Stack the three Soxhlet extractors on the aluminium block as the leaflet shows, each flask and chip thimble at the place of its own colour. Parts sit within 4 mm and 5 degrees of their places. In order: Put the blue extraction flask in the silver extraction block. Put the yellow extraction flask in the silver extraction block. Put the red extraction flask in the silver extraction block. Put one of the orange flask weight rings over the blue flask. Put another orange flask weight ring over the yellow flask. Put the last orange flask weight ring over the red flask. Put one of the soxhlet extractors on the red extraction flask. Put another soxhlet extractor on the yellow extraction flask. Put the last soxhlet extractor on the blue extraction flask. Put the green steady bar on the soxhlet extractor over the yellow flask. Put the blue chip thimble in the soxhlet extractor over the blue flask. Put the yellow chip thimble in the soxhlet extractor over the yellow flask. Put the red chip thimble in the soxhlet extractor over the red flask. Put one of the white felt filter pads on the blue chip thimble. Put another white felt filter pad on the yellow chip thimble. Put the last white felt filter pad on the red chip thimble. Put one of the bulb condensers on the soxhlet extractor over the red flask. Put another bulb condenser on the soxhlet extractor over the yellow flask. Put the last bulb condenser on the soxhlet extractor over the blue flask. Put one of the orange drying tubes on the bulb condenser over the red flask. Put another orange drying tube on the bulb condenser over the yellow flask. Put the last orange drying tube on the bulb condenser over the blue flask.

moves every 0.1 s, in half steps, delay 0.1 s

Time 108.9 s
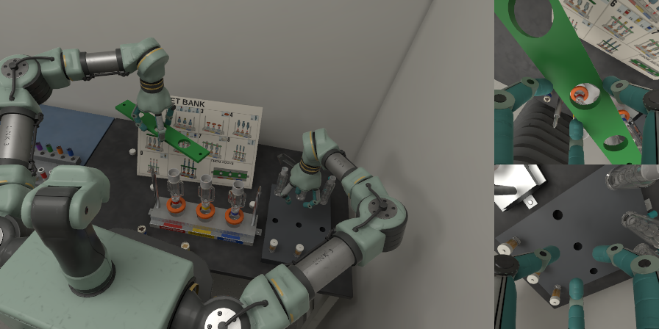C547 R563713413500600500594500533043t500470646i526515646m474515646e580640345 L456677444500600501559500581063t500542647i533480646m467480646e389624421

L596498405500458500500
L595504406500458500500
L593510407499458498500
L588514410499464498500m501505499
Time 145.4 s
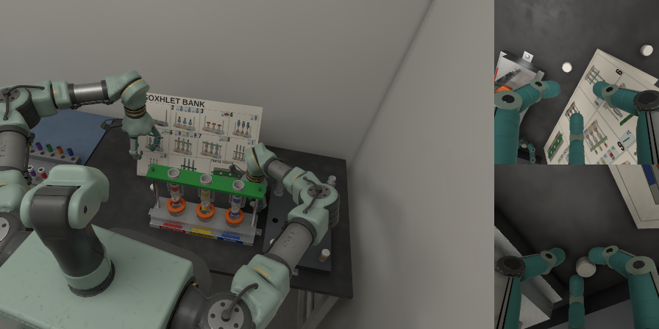C547 R529746430500600500594500533031t500477646i521512646m479512646e559663369 L438705451500600499424501565044t500530646i526485646m474485647e374646422

Rt500504501i497498501m503498501
Rt500503501i497498501m503498501
Rt500500499i498499499m501499499
Rt500501499i496498498m504498498
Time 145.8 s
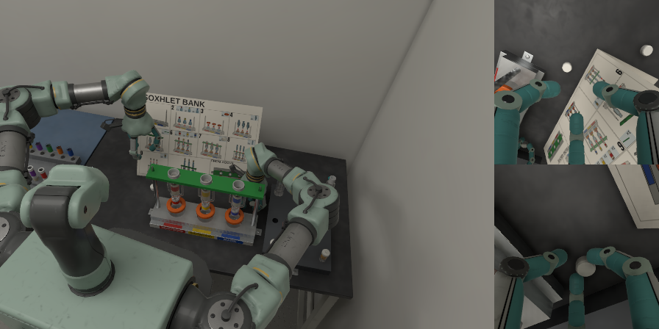C547 R529746430500600500594500533027t500479647i519511647m481511647e559663369 L438705451500600499424501565044t500530646i526485646m474485647e374646422

Rt500501499
Rt500503499i495498498m505498498
hold
Rt500502500
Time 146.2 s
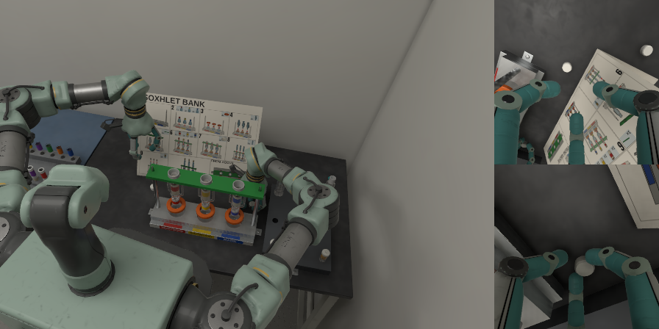C547 R529746430500600500594500533024t500480645i518510646m482509646e559663369 L438705451500600499424501565044t500530646i526485646m474485647e374646422

Rm504499499
Ri496499499
hold
hold
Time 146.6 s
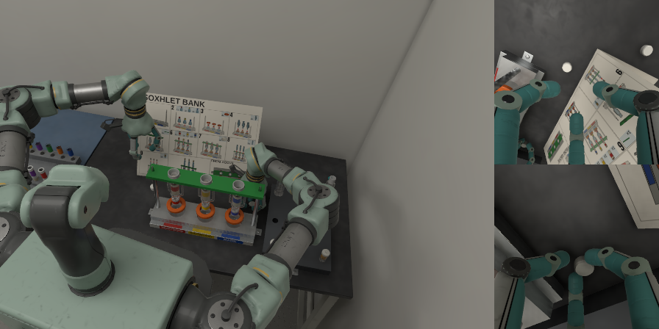C547 R529746430500600500594500533022t500482645i518509646m482509646e559663369 L438705451500600499424501565044t500530646i526485646m474485647e374646422

hold
hold
R499478498
R500456500500504500500
R498428504500514500500
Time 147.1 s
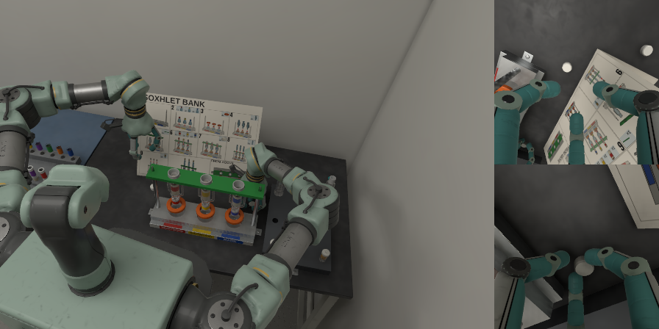C547 R529745430500600500594500533022t500482645i518509646m482509646e559662369 L438705451500600499424501565044t500530646i526485646m474485647e374646422

R496412505500528500500
R494398509500540500500
R493390511500546500500
R489384512500548500500
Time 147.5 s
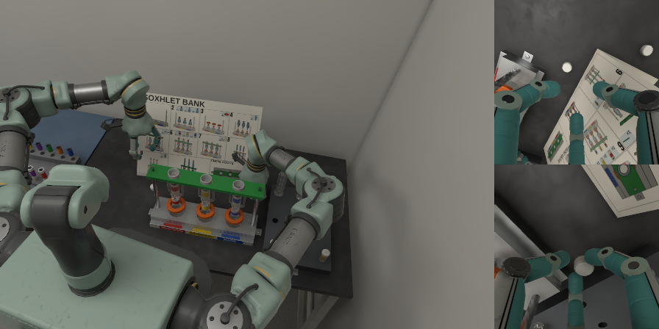C547 R529731431500600500598500520022t500482645i518509646m482509646e560654369 L438705451500600499424501565044t500530646i526485646m474485647e374646422

R486384508500546500500
R482386502498546501500
R481386493498548501500
R476388480500548500500
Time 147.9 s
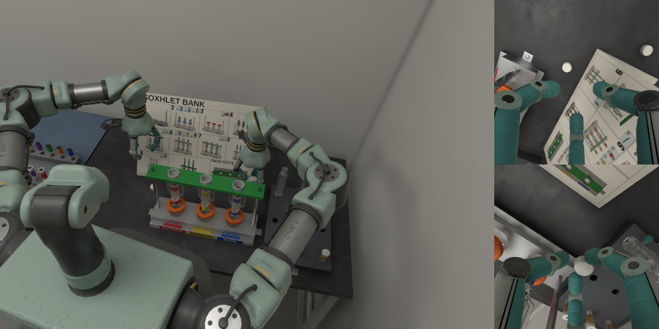C547 R526712433500600500600500491022t500482645i518509646m482509646e558642370 L438705451500600499424501565044t500530646i526485646m474485647e374646422

R474392466500548500500
R471402450500546500500
R468410437498548501500
R466424427498546501500
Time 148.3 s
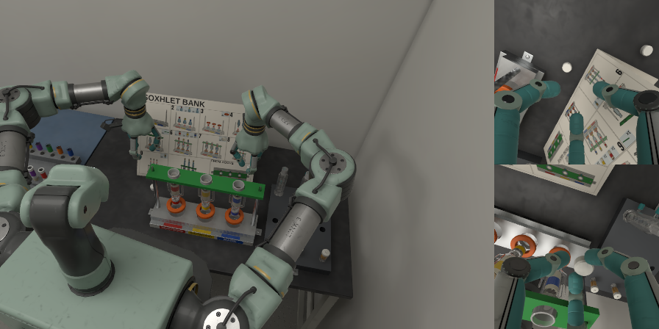C547 R522693429500600501593500463022t500482645i518509646m482509646e558631367 L438705451500600499424501565044t500530646i526485646m474485647e374646422

R466438422498544501500
R469462427500534500500
R473482437500526500500e517500485
R479504454e511514495
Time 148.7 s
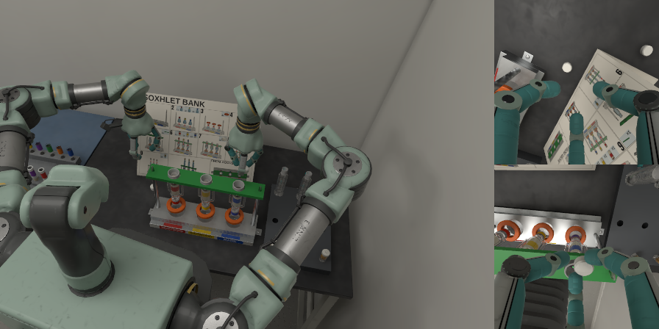C547 R516682416500600501580501440022t500482645i518509646m482509646e561624362 L438705451500600499424501565044t500530646i526485646m474485647e374646422

R485518469e507522503
R492518484498502501500
hold
hold
